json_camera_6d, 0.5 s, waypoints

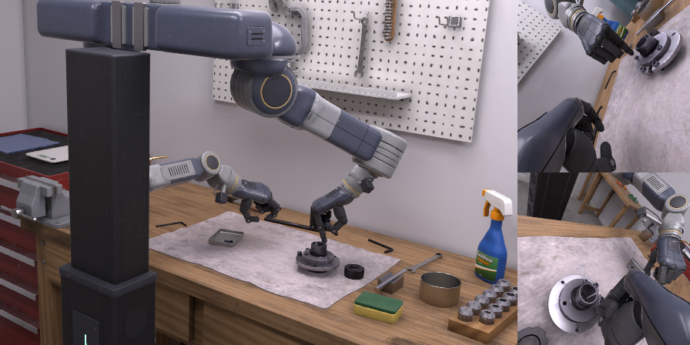R 170 170 1734, -4 97 25, -100 -5 3, 0, tips 21 44 80, 18 47 124, 6 44 74, -10 40 66, -22 39 60. L 13 133 1855, 20 80 56, -97 23 2, 8, tips 17 -30 106, 18 -64 108, 7 -43 74, -10 -40 66, -21 -39 60. Base. Camera 677, 4 -97 -26
{"right": {"position": [0.170, 0.170, 1.734], "rotation": [-0.042, 0.252, -0.967, -0.998, -0.052, 0.030], "gripper": 0.000, "thumb": [0.021, 0.044, 0.080], "index": [0.018, 0.047, 0.124], "middle": [0.006, 0.044, 0.074], "ring": [-0.010, 0.040, 0.066], "little": [-0.022, 0.039, 0.060]}, "left": {"position": [0.013, 0.133, 1.855], "rotation": [0.113, 0.553, -0.826, -0.973, 0.229, 0.021], "gripper": 0.008, "thumb": [0.017, -0.030, 0.106], "index": [0.018, -0.064, 0.108], "middle": [0.007, -0.043, 0.074], "ring": [-0.010, -0.040, 0.066], "little": [-0.021, -0.039, 0.060]}, "base": [0.000, 0.000, 0.000]}

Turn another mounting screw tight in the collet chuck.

{"right": {"position": [0.168, 0.167, 1.737], "rotation": [0.248, 0.256, -0.934, -0.968, 0.023, -0.251], "gripper": 0.000, "thumb": [0.021, 0.044, 0.080], "index": [0.017, 0.047, 0.124], "middle": [0.006, 0.044, 0.074], "ring": [-0.010, 0.040, 0.066], "little": [-0.022, 0.039, 0.060]}, "left": {"position": [0.012, 0.133, 1.855], "rotation": [0.113, 0.553, -0.826, -0.973, 0.230, 0.021], "gripper": 0.009, "thumb": [0.017, -0.030, 0.106], "index": [0.018, -0.063, 0.108], "middle": [0.007, -0.043, 0.074], "ring": [-0.010, -0.040, 0.066], "little": [-0.021, -0.039, 0.060]}, "base": [0.000, 0.000, 0.000]}
